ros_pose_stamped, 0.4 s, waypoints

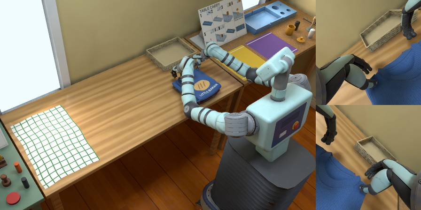R 690 -76 79, -8 11 -99, 99 7 -8, 26, tips 13 20 104, 18 59 105, 3 59 105. L 675 75 77, -7 -15 -99, -99 -14 9, 26, tips 13 -20 104, 18 -59 105, 4 -59 105. Base. Camera -445 1174 1491, 52 -44 -73, -60 -80 6
right_pose: {position: {x: 0.6895, y: -0.0760, z: 0.0786}, orientation: {x: -0.681, y: -0.728, z: -0.013, w: 0.070}}
right_gripper: {position: 0.0263}
right_thumb: {thumb_x: 0.0127, thumb_y: 0.0200, thumb_z: 0.1042}
right_index: {index_x: 0.0177, index_y: 0.0592, index_z: 0.1052}
right_middle: {middle_x: 0.0034, middle_y: 0.0586, middle_z: 0.1054}
left_pose: {position: {x: 0.6748, y: 0.0750, z: 0.0767}, orientation: {x: 0.754, y: -0.652, z: 0.023, w: 0.077}}
left_gripper: {position: 0.0259}
left_thumb: {thumb_x: 0.0127, thumb_y: -0.0200, thumb_z: 0.1043}
left_index: {index_x: 0.0176, index_y: -0.0585, index_z: 0.1052}
left_middle: {middle_x: 0.0038, middle_y: -0.0585, middle_z: 0.1051}
base: {forward: 0.0000, left: 0.0000, turn_left: 0.000}

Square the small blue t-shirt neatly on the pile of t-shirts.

right_pose: {position: {x: 0.6862, y: -0.0766, z: 0.1311}, orientation: {x: -0.681, y: -0.728, z: -0.015, w: 0.074}}
right_gripper: {position: 0.0259}
right_thumb: {thumb_x: 0.0126, thumb_y: 0.0203, thumb_z: 0.1042}
right_index: {index_x: 0.0183, index_y: 0.0596, index_z: 0.1056}
right_middle: {middle_x: 0.0034, middle_y: 0.0582, middle_z: 0.1054}
left_pose: {position: {x: 0.6725, y: 0.0750, z: 0.1293}, orientation: {x: 0.749, y: -0.658, z: 0.025, w: 0.079}}
left_thumb: {thumb_x: 0.0126, thumb_y: -0.0201, thumb_z: 0.1044}
left_index: {index_x: 0.0176, index_y: -0.0581, index_z: 0.1051}
left_middle: {middle_x: 0.0041, middle_y: -0.0588, middle_z: 0.1047}
base: {forward: 0.0001, left: -0.0001, turn_left: 0.000}
